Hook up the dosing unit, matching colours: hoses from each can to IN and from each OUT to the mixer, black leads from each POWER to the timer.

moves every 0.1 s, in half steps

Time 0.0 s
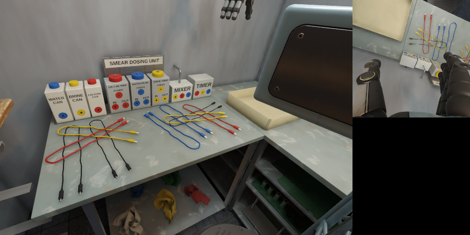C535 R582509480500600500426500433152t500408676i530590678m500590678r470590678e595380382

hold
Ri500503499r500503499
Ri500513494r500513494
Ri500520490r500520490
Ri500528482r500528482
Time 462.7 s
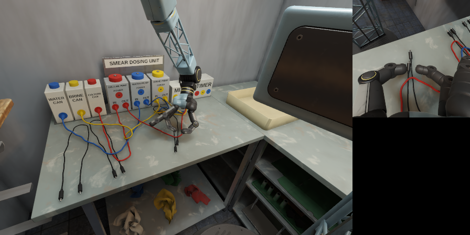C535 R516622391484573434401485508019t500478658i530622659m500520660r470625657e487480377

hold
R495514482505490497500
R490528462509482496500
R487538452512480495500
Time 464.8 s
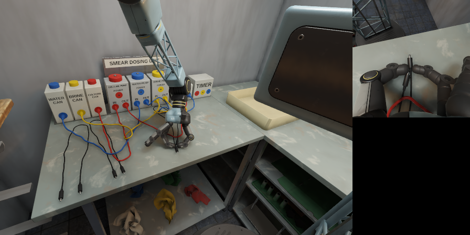C535 R513635381498580440401490490007t500483657i530625657m500513661r470625657e479487363

Rt500500499i500495504m500495497r500495504
Ri500493506r500493506
Rt500501500i500492506r500493506
Ri500492506m500497499r500492506
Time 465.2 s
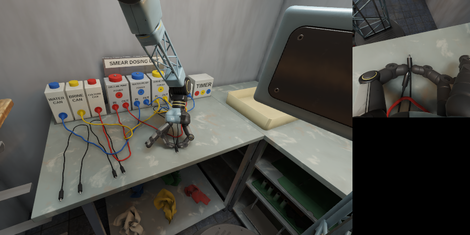C535 R513635380497580440401489490006t500481656i530617663m500511659r470622659e479487364

Ri500492506
Ri500494505r500492506
Ri500493505r500492506
Rt500502500i500494504
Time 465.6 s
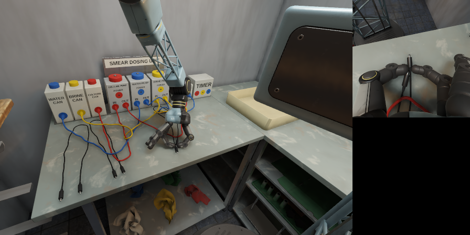C535 R513635380497580440401488490006t500481656i530609669m500511660r470620661e479487364

R501496498t500508497i500498501m500489494
R501478498t500516492i500499500m500477484r500492506
R502460499t500523485i500497502m500466472r500492506
R500446500i500493504m500467474r500492505e491464487
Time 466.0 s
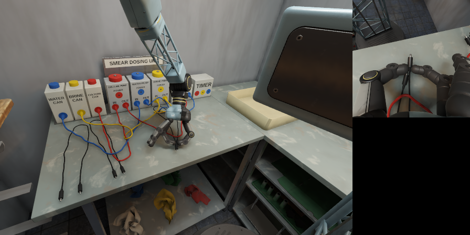C535 R513629380497580439401489490005t500482658i530606670m500510659r470612667e478483363

R496450501498506499500t500521486i500492505m500470478r500492505
R487462502498516499500t500519488i500491504m500475484r500492505
R482478505496530499500t500516489i500491504m500480488r500492505
R471492506496544501500t500514491m500484491r500492504
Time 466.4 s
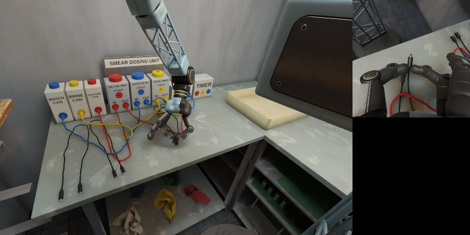C535 R509622381487579440401489507004t500482659i530595676m500509660r470602673e478476364

R464504508495552503500t500515490i500495502m500481489r500491504
R463506514495556503500t500517488i500498501m500478485r500493503
R461502518495558503500t500520486i500501500m500474481
R462496522497560503500t500522484m500471478e522480531
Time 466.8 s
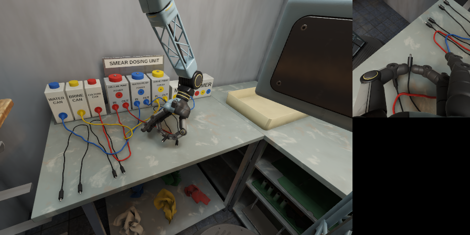C535 R501623384465577446410489542004t500482659i530593677m500510660r470595676e484473373

R461486526499560502500t500524482m500468475e521470527
R459476532499558502500t500526480m500465471e522460525
R459468540499558502500e518450518
R462464543499558502500
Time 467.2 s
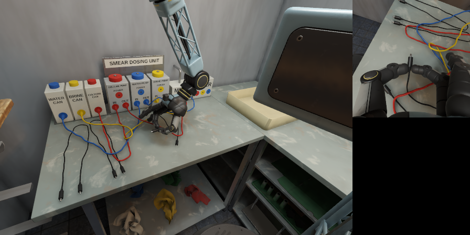C535 R491618393442576469442489581004t500482659i530595677m500510660r470594676e488465378

R461462547501558502500
R465466548502558501500
R471470550502558501500e506452495
R475474549502558501500e501460490
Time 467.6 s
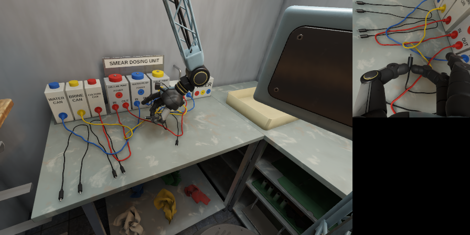C535 R484610404434575497482488598004t500482660i530595677m500510660r470594676e491453379

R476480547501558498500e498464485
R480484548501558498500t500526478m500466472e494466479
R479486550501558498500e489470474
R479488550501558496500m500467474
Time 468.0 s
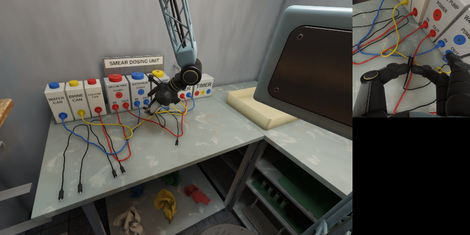C535 R479607416440576525525488596004t500482660i530595677m500509659r470594676e491446375

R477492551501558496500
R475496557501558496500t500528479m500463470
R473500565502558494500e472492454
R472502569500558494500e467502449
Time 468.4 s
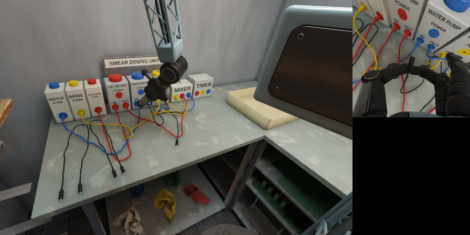C535 R475606429458578547563488576000t500486659i530595677m500502656r470594676e487441369

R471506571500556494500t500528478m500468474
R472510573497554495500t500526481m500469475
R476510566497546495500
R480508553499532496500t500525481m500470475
